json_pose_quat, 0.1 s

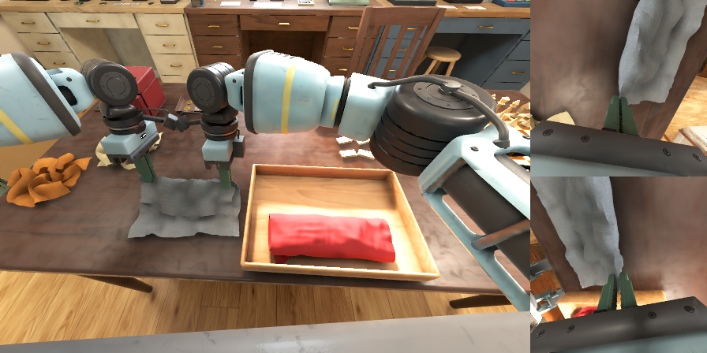R 504 72 50, -25 3 -97, 96 -9 -25, 8. L 530 259 51, -25 3 -97, -96 10 26, 2. Base. Head -3 52. Camera 224 -4 424, 61 -3 -79, -5 -100 0
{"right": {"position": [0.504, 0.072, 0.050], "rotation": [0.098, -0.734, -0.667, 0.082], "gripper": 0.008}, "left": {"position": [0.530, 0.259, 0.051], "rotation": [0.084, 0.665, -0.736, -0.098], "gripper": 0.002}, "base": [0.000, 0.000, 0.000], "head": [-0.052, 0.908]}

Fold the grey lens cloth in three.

{"right": {"position": [0.515, 0.071, 0.036], "rotation": [0.107, -0.733, -0.666, 0.091], "gripper": 0.005}, "left": {"position": [0.541, 0.258, 0.035], "rotation": [0.096, 0.663, -0.734, -0.110]}}
